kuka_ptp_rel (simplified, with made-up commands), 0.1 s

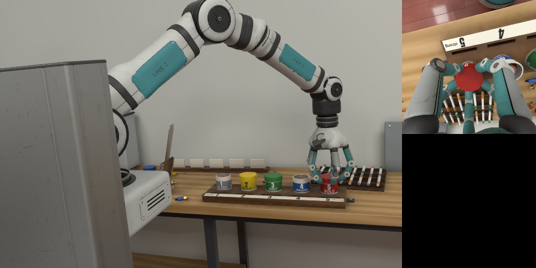R joints 39 48 76 0 56 -64, 561 -407 63, 0 0 -100, 91 42 0, 46, tips 0 -31 145, 31 -10 145, 19 25 145, -18 24 144, -29 -9 145. Torso joints 684. Base. Camera -591 -510 427, 91 38 -18, 37 -92 -9

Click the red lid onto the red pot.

PTP_REL {A1 -0.01, A2 -0.45, A3 0.16, A4 0.00, A5 0.28, A6 0.01}
GRIP(33.0)
SET_thumb({thumb_x 0.0, thumb_y -14.1, thumb_z 7.0})
SET_index({index_x 18.0, index_y -6.0, index_z 12.0})
SET_middle({middle_x 11.0, middle_y 15.0, middle_z 11.5})
SET_ring({ring_x -11.1, ring_y 14.5, ring_z 11.5})
SET_little({little_x -17.5, little_y -4.1, little_z 11.0})
